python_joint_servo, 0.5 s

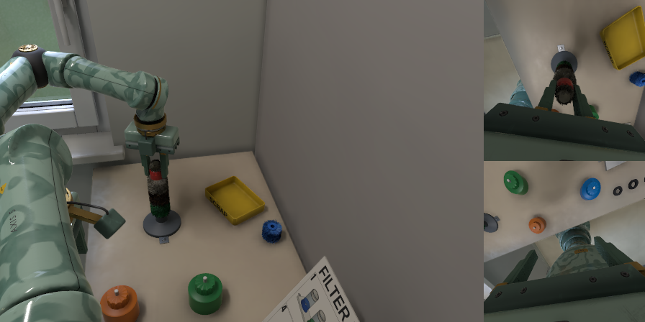R joints 113 3 -80 113 -109 114 -105, 281 47 301, 0 0 -100, 0 -100 0, 110. L joints 95 90 -88 120 125 -109 141, 358 436 183, 0 0 -100, 97 -24 0, 31. Torso joints 334. Base. Camera 478 -309 786, 9 79 -61, 100 -8 5
right.servo_j([1.969, 0.053, -1.398, 1.978, -1.901, 1.994, -1.841])
right.gripper.move(0.110)
left.servo_j([1.662, 1.574, -1.544, 2.094, 2.180, -1.900, 2.455])
left.gripper.move(0.031)
torso.move(0.334)
base.move(0.000, 0.000, 0.000)

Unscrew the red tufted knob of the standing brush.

left.servo_j([1.659, 1.573, -1.540, 2.091, 2.181, -1.901, 2.509])
left.gripper.move(0.043)
